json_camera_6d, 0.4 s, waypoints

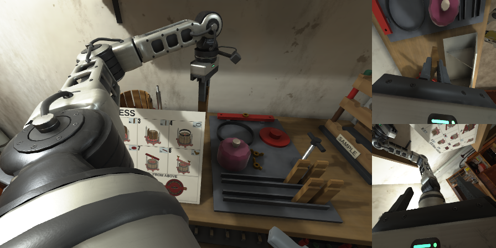R 75 176 180, -73 -50 47, -41 87 29, 110. L 61 -96 538, 2 79 62, -49 55 -68, 15. Base. Head 57 38. Camera 522, 0 -79 -61
{"right": {"position": [0.075, 0.176, 0.180], "rotation": [0.550, -0.024, 0.835, -0.406, 0.866, 0.292], "gripper": 0.110}, "left": {"position": [0.061, -0.096, 0.538], "rotation": [0.869, 0.293, -0.399, -0.494, 0.545, -0.677], "gripper": 0.015}, "base": [0.000, 0.000, 0.000], "head": [0.999, 0.661]}

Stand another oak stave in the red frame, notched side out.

{"right": {"position": [0.075, 0.176, 0.180], "rotation": [0.550, -0.024, 0.835, -0.407, 0.866, 0.292], "gripper": 0.110}, "left": {"position": [-0.080, -0.111, 0.596], "rotation": [0.770, 0.391, -0.505, -0.638, 0.477, -0.604], "gripper": 0.000}, "base": [0.000, 0.000, 0.000], "head": [0.998, 0.661]}
